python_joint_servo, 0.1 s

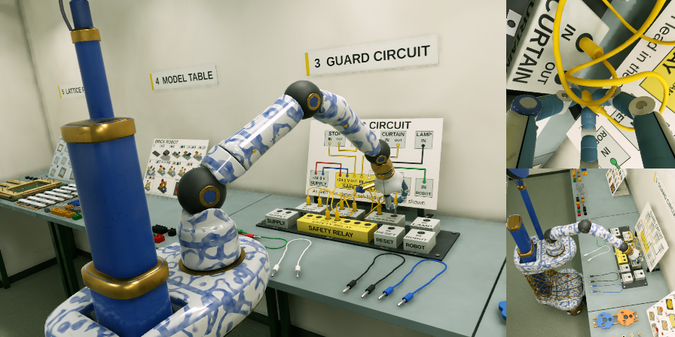R joints 24 54 7 78 35 18 -58, 734 -178 837, 59 5 -80, 80 8 59, 15, tips 0 -20 146, 13 4 145, -12 4 145. Torso joints 500. Base. Camera -553 -697 1322, 73 64 -24, 63 -77 -12
arm.servo_j([0.420, 0.945, 0.115, 1.362, 0.608, 0.311, -1.007])
arm.gripper.move(0.015)
arm.move_thumb(0.000, -0.020, 0.146)
arm.move_index(0.013, 0.004, 0.145)
arm.move_middle(-0.012, 0.004, 0.145)
torso.move(0.500)
base.move(0.000, 0.000, 0.000)

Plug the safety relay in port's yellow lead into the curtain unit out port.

arm.servo_j([0.426, 0.945, 0.123, 1.374, 0.609, 0.301, -1.015])
arm.gripper.move(0.000)
arm.move_index(0.005, 0.002, 0.143)
arm.move_middle(-0.005, 0.002, 0.142)
